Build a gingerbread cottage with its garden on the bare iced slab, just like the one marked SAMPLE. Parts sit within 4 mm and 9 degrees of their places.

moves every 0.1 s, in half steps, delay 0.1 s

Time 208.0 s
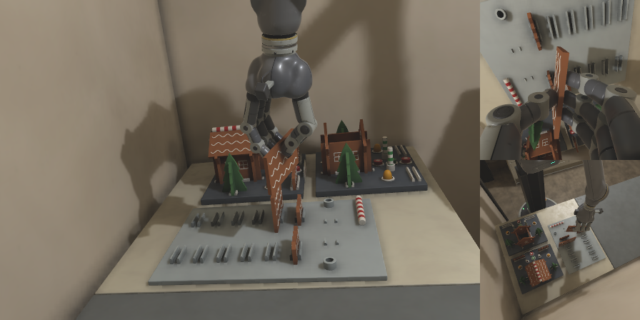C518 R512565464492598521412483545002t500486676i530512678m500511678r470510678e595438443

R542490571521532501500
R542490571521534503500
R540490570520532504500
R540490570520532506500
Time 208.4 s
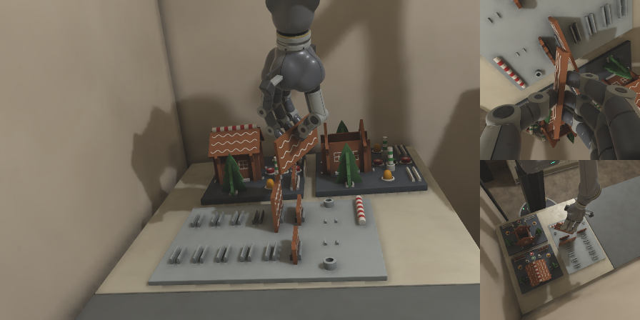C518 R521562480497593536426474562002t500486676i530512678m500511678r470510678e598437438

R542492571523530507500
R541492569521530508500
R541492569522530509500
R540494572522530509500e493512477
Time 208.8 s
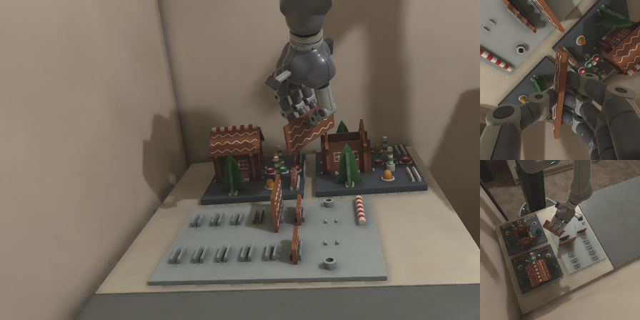C518 R531560498502586552447457573002t500486676i530512678m500511678r470510678e600438432

R540496572523528511500e491516476
R540498572524526513500
R541498569524526513500
R541498567525526515500
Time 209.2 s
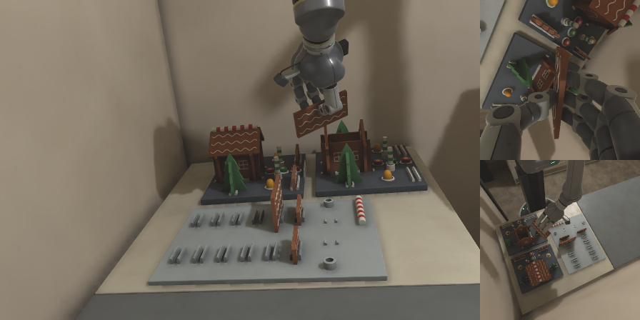C518 R540559514506576564468441574002t500486676i530512678m500511678r470510678e597442427

R541500569525524515500
R542500571526524517500
R542502571526524517500
R540506570525522519500
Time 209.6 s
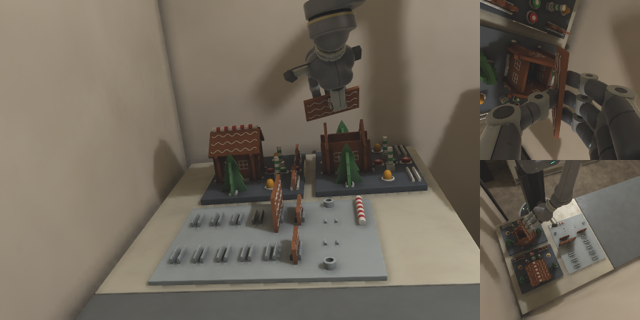C518 R549559531511565576491425565002t500486676i530512678m500511678r470510678e591452419

R539522568525518519500
R535540561523516516500
R522562538514510511500
R508574512
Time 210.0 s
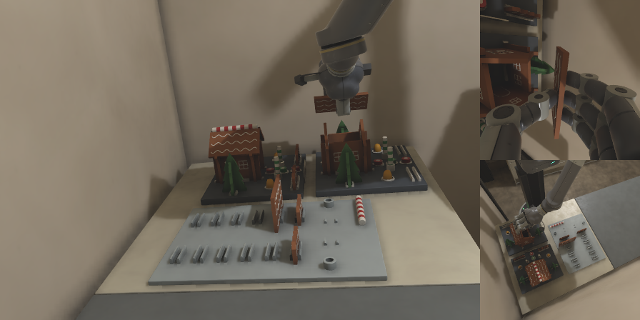C518 R556567543513554583508416554002t500486676i530512678m500511678r470510678e580471413

R503562501
R502538499
R501518497500500500500
R500506500
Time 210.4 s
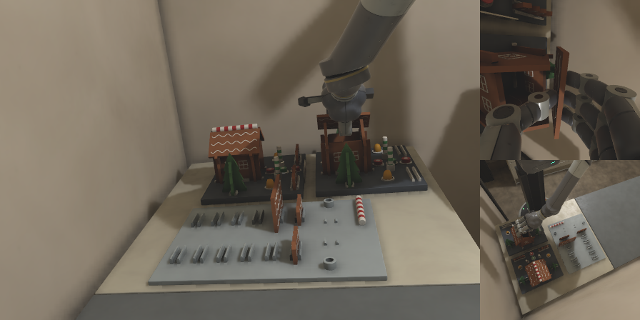C518 R556576543513554583508416553002t500486676i530512678m500511678r470510678e577479412

hold
hold
hold
hold
R500500500499500498500
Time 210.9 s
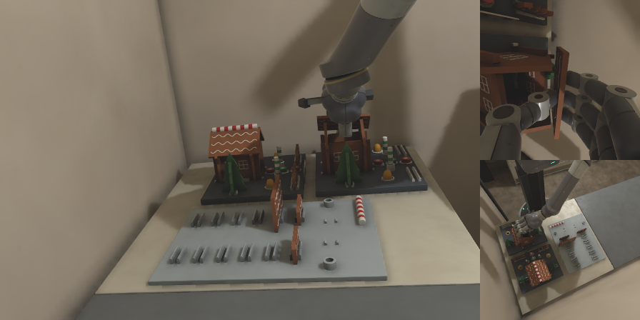C518 R556577543513554583508416553002t500486676i530512678m500511678r470510678e577480412

hold
hold
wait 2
R500500500499498498500
hold
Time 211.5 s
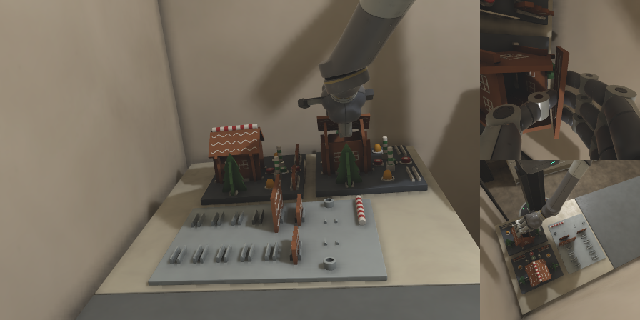C518 R556577543513554583508416553002t500486676i530512678m500511678r470510678e577480413

R498502501498498496500
R498504501500498496500
R497506499
R498508496499500498500
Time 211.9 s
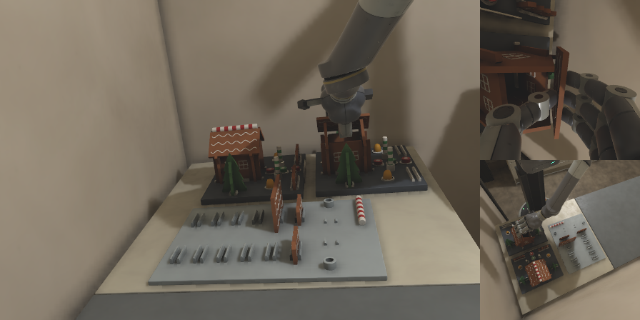C518 R556577544513554583505416554002t500486676i530512678m500511678r470510678e576480413

R501508497
R500506500
R501504502
R501504502
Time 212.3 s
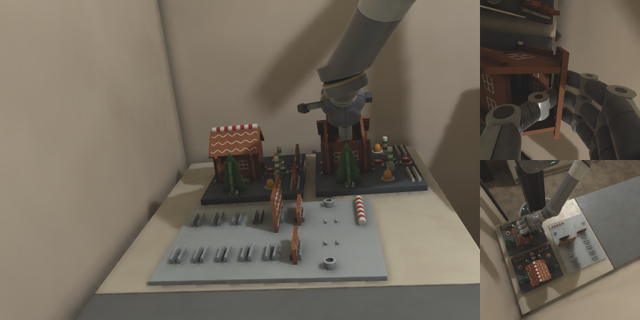C518 R556579543514554583504416554002t500486676i530512678m500511678r470510678e576481414

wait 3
Rt500505498i500497499m500497499r500497499
Rt500499500i500499500m500499500r500499500
Rt500498500i500502500m500502500r500502500
Rt500497500i500503500m500503500r500503500
Rt500497500i500504500m500504500r500504500
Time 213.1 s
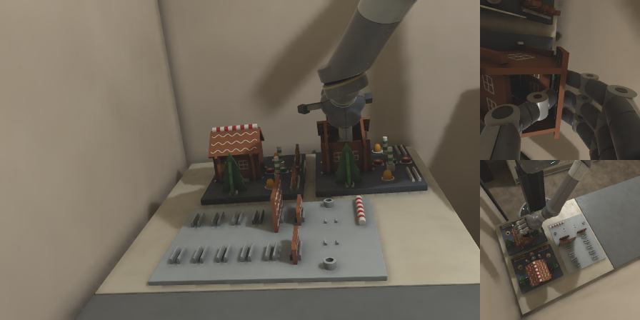C518 R556579543514554583504416554006t500483676i530514678m500513679r470512678e576481414

Rt500497500
Rt500498500i500501500m500503500r500505500
hold
hold
Rr500501500
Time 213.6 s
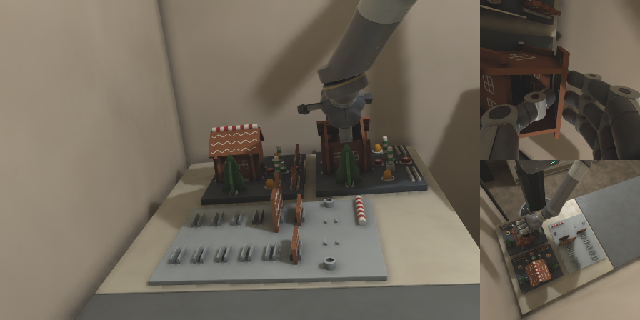C518 R556579543514554583504416554012t500481676i530517678m500517679r470517678e576481414

R499494494
R497486484e511478495
R494474469497498499500e522462490
R490460456496496495500e532448487
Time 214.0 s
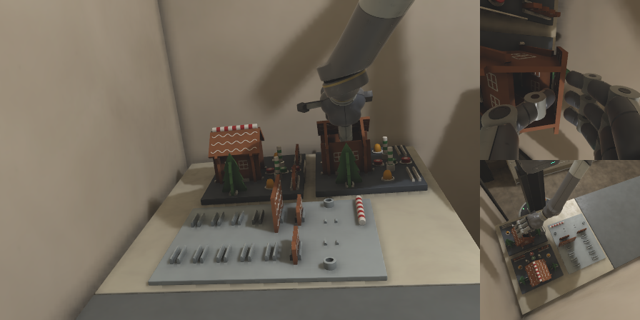C518 R555577541514555583504416555013t500481676i530517678m500517679r470517678e577479413

R481462445489492492500e538432495
R473480438482486484500e534426515
R469496435477480480500
R467502434475478481500
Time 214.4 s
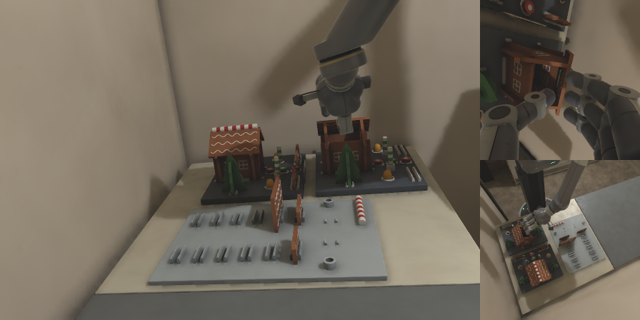C518 R551571528511562578491423563013t500481676i530517678m500517679r470517678e585465413

R466502432474478483500
R468502431474478483500
R468504433476476482500
R467506434475474485500
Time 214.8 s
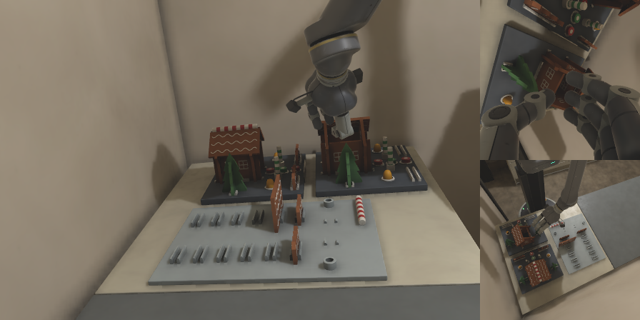C518 R543572510508575566466440572013t500481676i530517678m500517679r470517678e592449422

R466506432476474487500
R468506433476474487500
R468506431477472489500
R467508434478472491500
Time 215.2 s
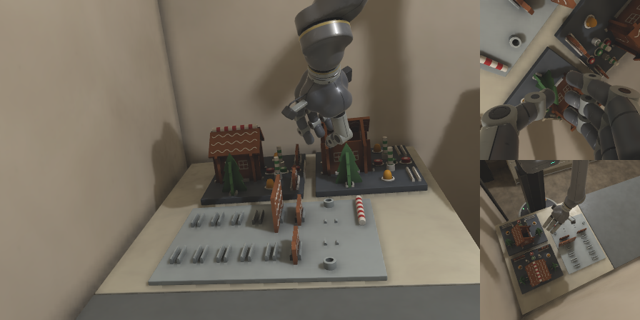C518 R536574495503585553445457572013t500481676i530517678m500517679r470517678e595443429

R468510433476470491500
R466512432476470491500
R468514433479470492500
R468514433478468495500
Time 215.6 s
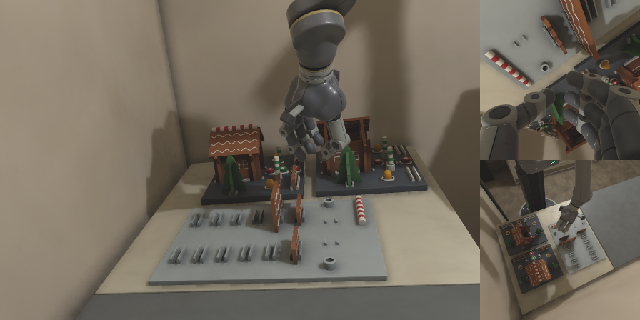C518 R529576481499591540429471564013t500481676i530517678m500517679r470517678e595441435

R468518433479468497500
R467520434479468497500
R468524433479468497500
R468524433480468500500
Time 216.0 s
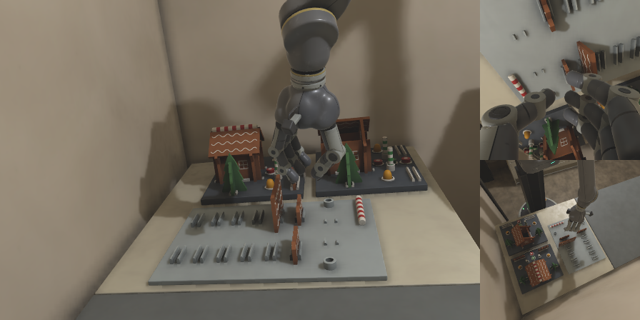C518 R521581463494597523413484546013t500481676i530517678m500517679r470517678e592441442

R468524433481468502500
R468524433481466502500
R468528438481468502500
R473534447484474503500
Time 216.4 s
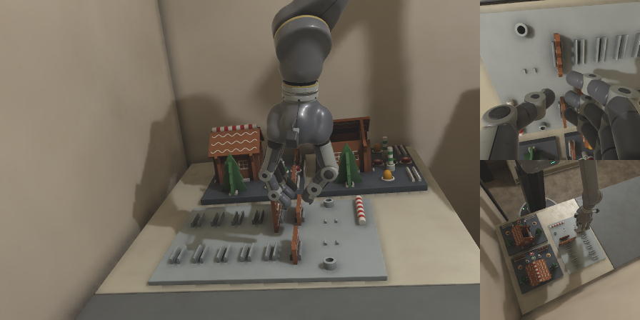C518 R515586450490599510404488527013t500481676i530517678m500517679r470517678e589443446

R483536464488482503500
R494536483495492503500
R499528498
hold
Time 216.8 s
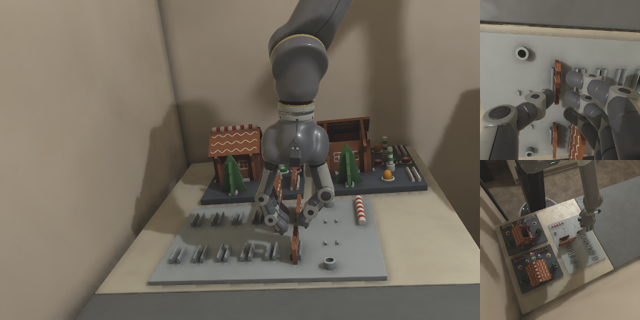C518 R512593442488599502402488516013t500481676i530517678m500517679r470517678e584449450

hold
R503500501
hold
hold
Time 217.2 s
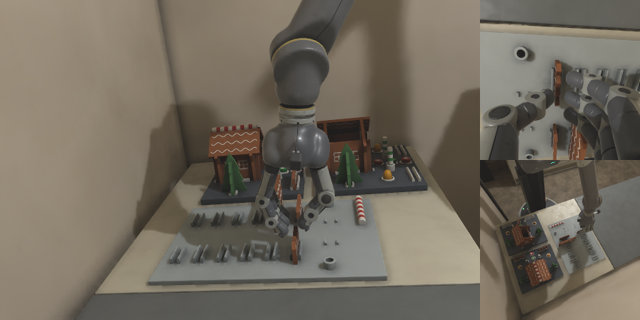C518 R512594443488599502402487517013t500481676i530517678m500517679r470517678e583449450

R501510502
R502522504
R499530503
R498530501
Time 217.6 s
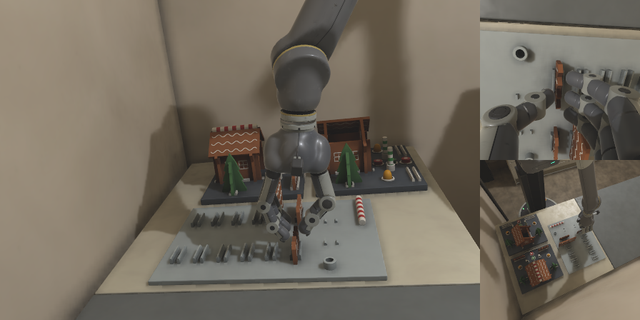C518 R512597443488599502402487517013t500481676i530517678m500517679r470517678e582451450

R500524500
R500516500
hold
hold
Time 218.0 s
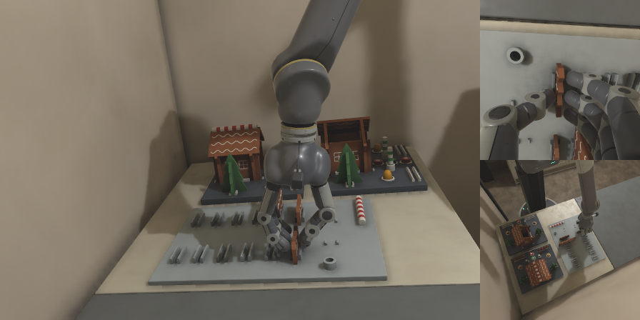C518 R512602443488599502402487517013t500481676i530517678m500517679r470517678e579454450

hold
Rt500504500i500496500m500495500r500495500
Rt500505500i500495500m500494500r500494500
Rt500505500i500495500m500494500r500494500
Rt500505500i500495500m500494499r500494499
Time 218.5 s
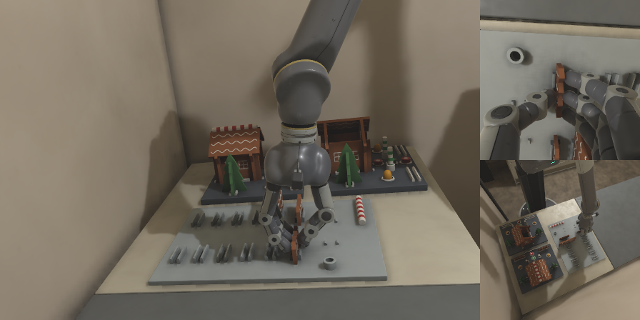C518 R512602443488599502402487517005t500484676i530513678m500512679r470513679e579454450

Rt500500499i500495500m500498499r500494499
Rt500503499i500499499m500497499r500498499
Rt500507496i500498498m500496498r500497498
Rt500512495i500497498m500495498r500496498
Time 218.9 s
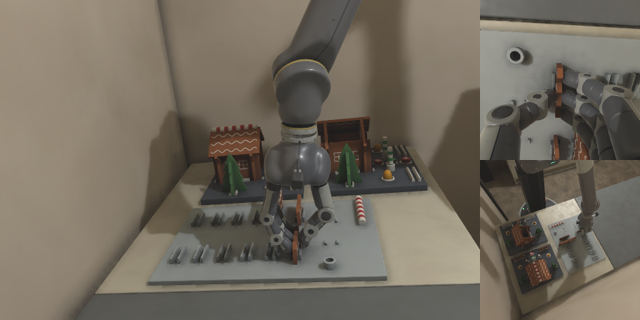C518 R512602443488599502402487517004t500483676i530511678m500511678r470511678e579454450

R502498499t500512495i500496498
R500486500i500495498m500494498
R502470504r500495498
R510458511
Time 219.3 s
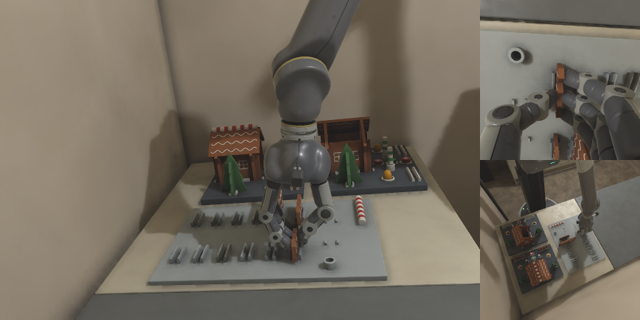C518 R512599443488599502402487517002t500485675i530511678m500511678r470511678e581452450

R517452523
R533454546
R550458569
R560460580
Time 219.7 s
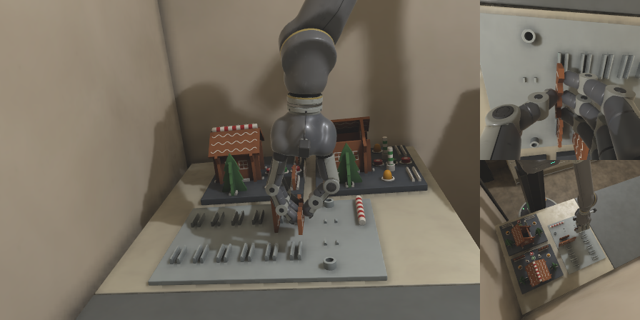C518 R518590451487599502402487517002t500485675i530511678m500511678r470511678e586445454

R560460580
R559462578
R560462580
R561464582
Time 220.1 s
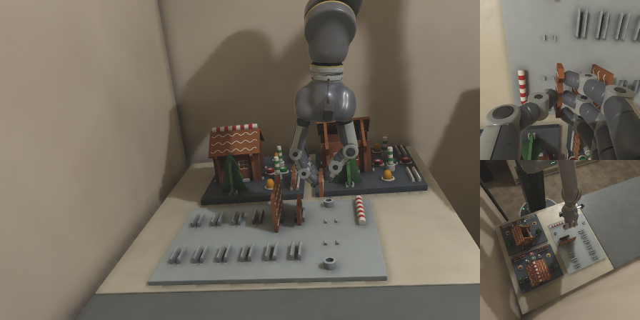C518 R532580471487599502402487517002t500485675i530511678m500511678r470511678e601433467

R561466582500498500500
R561468582
R561470582
R562474584501500497500
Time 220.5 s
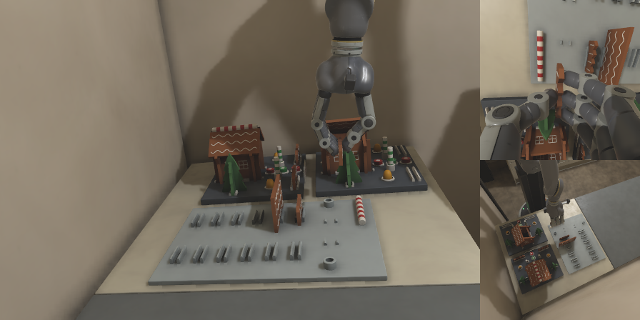C518 R546573490486599502402486516002t500485675i530511678m500511678r470511678e614426475

R562476584
R562480584
R563484585
R564488585
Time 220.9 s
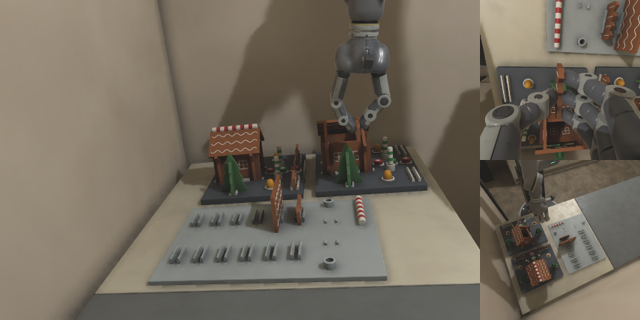C518 R558569506487599502402487516002t500485675i530511678m500511678r470511678e623424479

R564492585
R563496585
R563500587e529502537
R565504586
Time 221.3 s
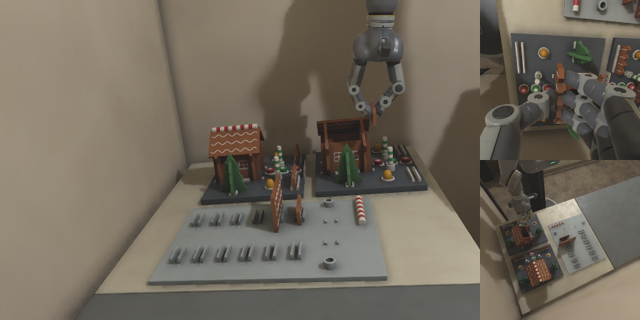C518 R573567528487599502402487516002t500485675i530511678m500511678r470511678e632423487

R565506586
R563506585
R562508584
R561522582
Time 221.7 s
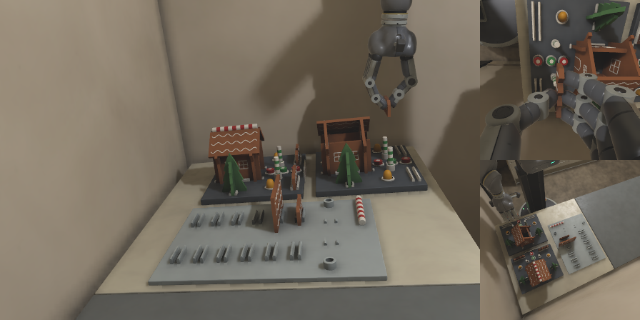C518 R587569547487599502402487516002t500485675i530511678m500511678r470511678e637425496

R555540574500498500500
R537568551
R519590526502500499500
R506592508
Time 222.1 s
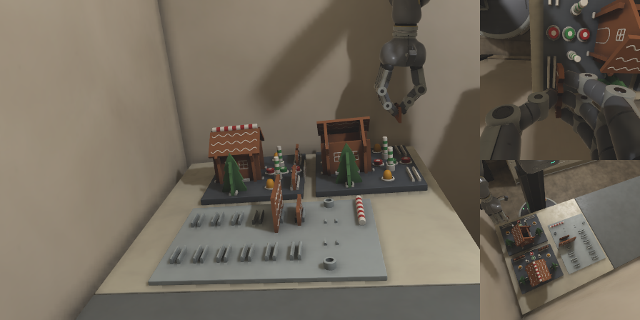C518 R596580559487599501402487515002t500485675i530511678m500511678r470511678e638431507

R500578500
R499556498
R501536497
R501516497
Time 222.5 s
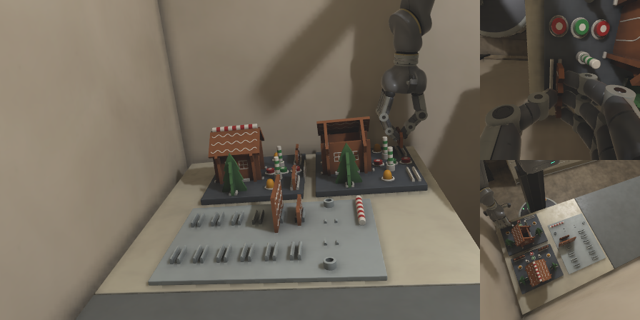C518 R596596560487599501402487515002t500485675i530511678m500511678r470511678e634440519

R499504498
hold
hold
hold
R502500499
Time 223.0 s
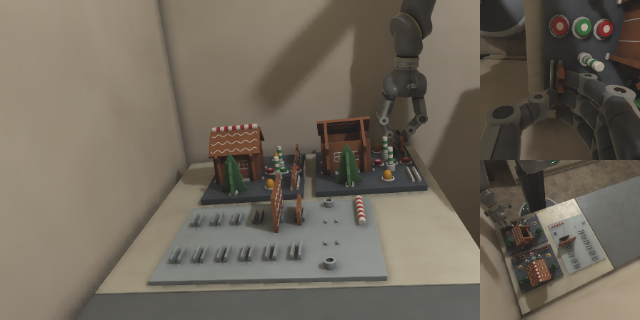C518 R596597560487599502402487515002t500485675i530511678m500511678r470511678e633442520

R501502497
R501506497499498498500
R501508497
R502510499
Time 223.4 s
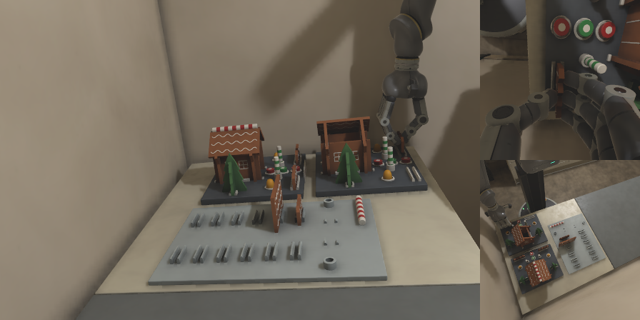C518 R597598559488599501402488514002t500485675i530511678m500511678r470511678e632442520

R502510499
R500510500
R498508501
R500506500
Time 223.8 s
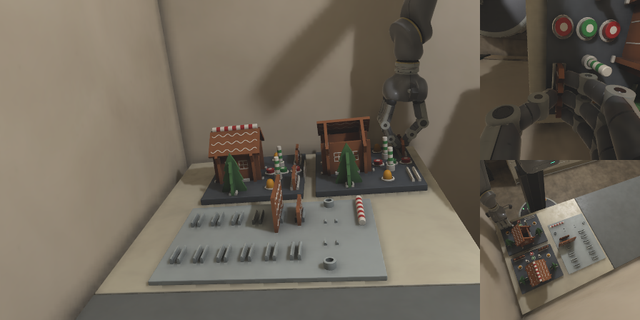C518 R597601559488599501402488514002t500485675i530511678m500511678r470511678e632444522

hold
hold
Rt500506498i500497499m500497499r500497499
R499500498t500501500i500499500m500499500r500499500
Rt500499500i500501500m500501500r500501500
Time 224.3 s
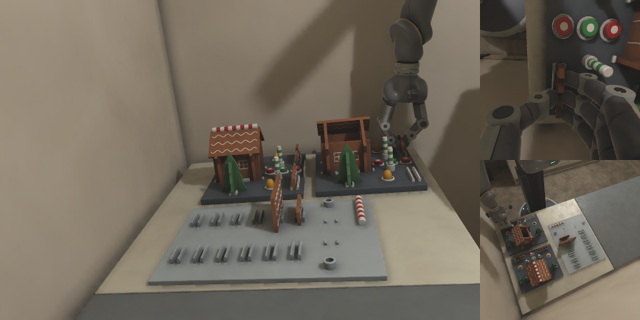C518 R597601559488599501402488514003t500485676i530512678m500511679r470511678e632444522

Rt500497500i500503500m500503500r500503500
Rt500497500i500504500m500504500r500504500
Rm500503500
Rm500504500r500503500
Rm500502500
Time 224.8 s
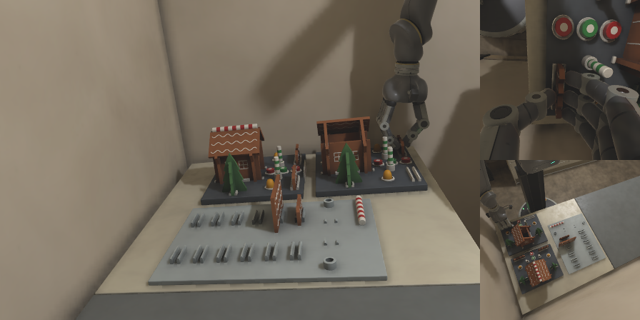C518 R597601559488599501402488514009t500482676i530515678m500515679r470514678e632444522

hold
Rr500501500
R500492500i500501500
R500480500
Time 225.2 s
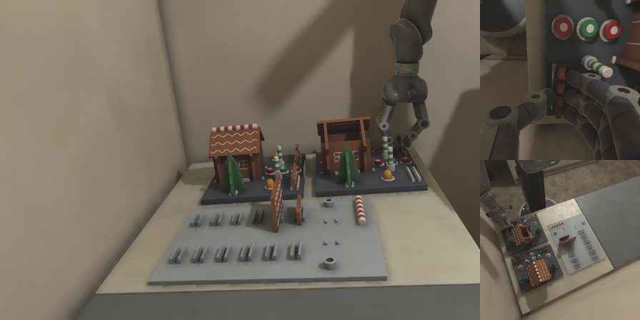C518 R597600559488599501402488514012t500481676i530516678m500516679r470516678e632444522

R500460500
R500434500
R497414499500502500500
R493400494499504498500
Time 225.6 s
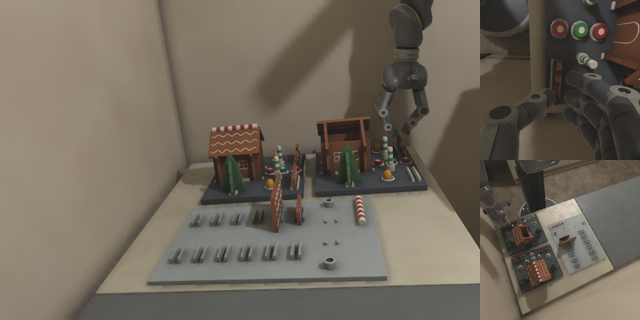C518 R596587559488599502402488515012t500481676i530517678m500516679r470516678e635435513

R478404482497510495500
R456422463494522492500
R436446448495530489500
R429466443497534488500
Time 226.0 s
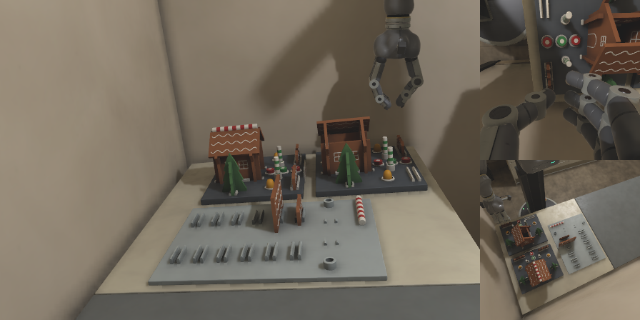C518 R590570553492600501404492526012t500481676i530517678m500516679r470516678e634428501

R426478442497536488500
R428482441496536486500
R428486441496534486500
R426486442498534487500
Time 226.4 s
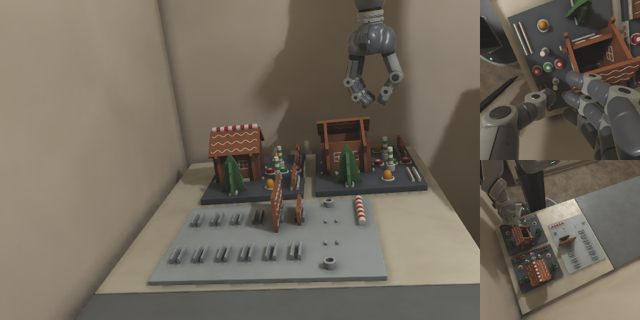C518 R572565538503600499416503554012t500481676i530517678m500516679r470516678e622427489

R428488441501536488500
R428492441501536488500
R428494441500534487500
R428498441502534486500
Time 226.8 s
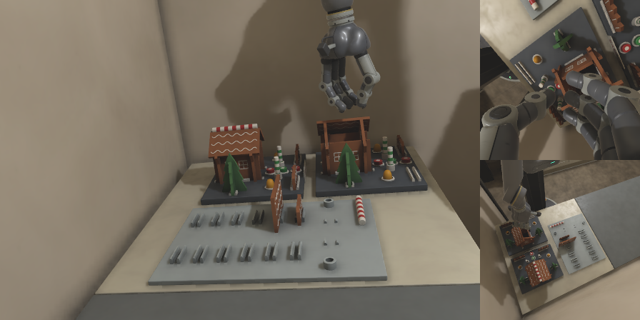C518 R558563526511599498432509573012t500481676i530517678m500516679r470516678e614429485

R428500441503534488500
R430502440504534489500
R430506440506534488500e445536482
R428512441507534486500
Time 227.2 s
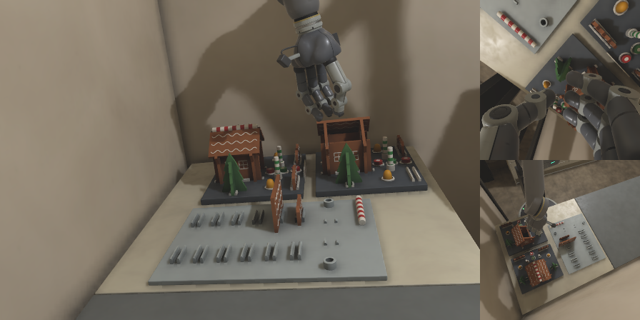C518 R541563511522598497458512590012t500481676i530517678m500516679r470516678e598438478

R426516442507534486500
R428520441507534488500
R430524440507532488500
R431526442507532488500
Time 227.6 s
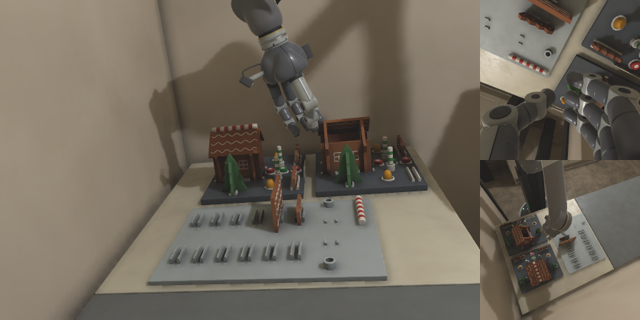C518 R527566499530595496481510598012t500481676i530517678m500516679r470516678e587447474

R429528443509532487500
R428528441511532486500
R434534445510530489500
R448544456509524491500
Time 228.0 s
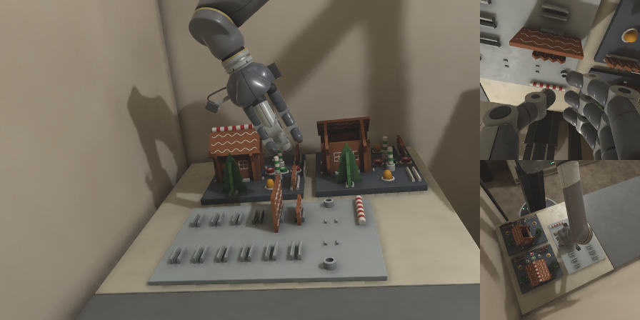C518 R510574484540591494509502600012t500481676i530517678m500516679r470516678e570470466

R467546473506516495500
R484540490
R497526499
R501512502
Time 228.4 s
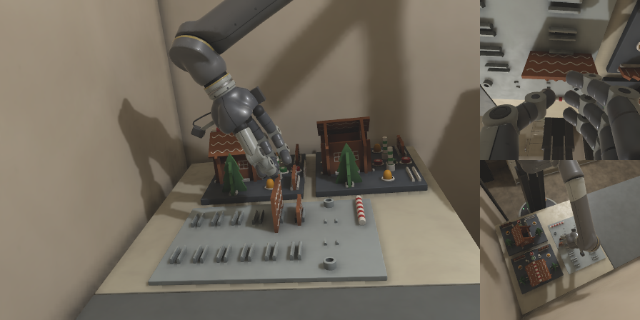C518 R506582481542590494516499599012t500481676i530517678m500516679r470516678e566481465

hold
hold
hold
Rt500497501i500504501m500503500r500504501
Rt500481506i500528506m500519505r500522506
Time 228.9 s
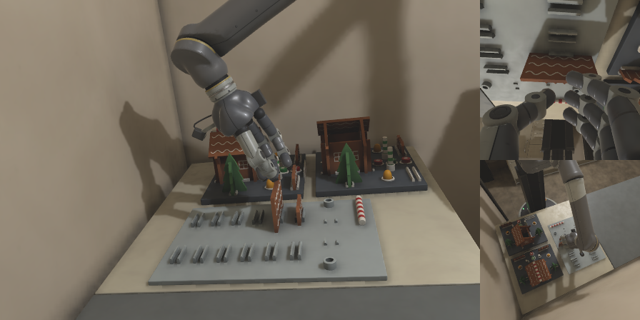C518 R506583481542591494516499599012t500481676i530517678m500516679r470516678e565481465

Rt500460507i500565502m500545506r500569501
Rt500439502i500592485m500561501r500595484
Rt500443497i500580476m500557495r500582475
Rt500461494i500541482
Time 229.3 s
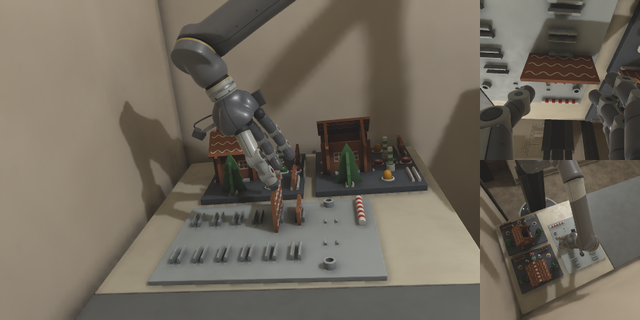C518 R506583481542591494516499599102t500440683i530590679m500565684r470591678e565481465

Rt500479494i500516489m500517495r500519487
Rt500488495i500510492r500509493
Rt500493497r500505496
R500506500t500501498m500496500
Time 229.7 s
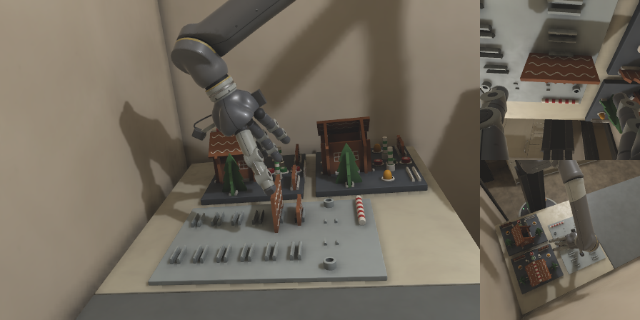C518 R506583481542591494516499599152t500409677i530623659m500590678r470623658e565481465

R500520500t500503499i500502498
R500534500500502500500m500495500
R500540500m500499500
R501544502500500500500t500504502i500498502m500494502r500498502
